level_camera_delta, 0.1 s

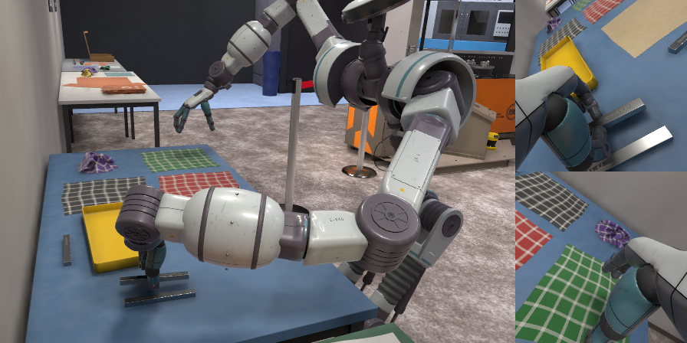R -243 443 1811, 0 100 0, -93 0 -37, 119, tips 21 -14 152, 30 130 154, 6 130 155. L -213 565 851, 0 100 0, 31 0 -95, 1, tips 24 -44 133, 27 -75 135, 9 -56 79. Base. Camera 1433, 1 33 94, 100 -4 0

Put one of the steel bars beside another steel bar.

R500501500500500500500t500500500i500500500 L506507502501500499499t502491496i501509496m500500500 B500500500
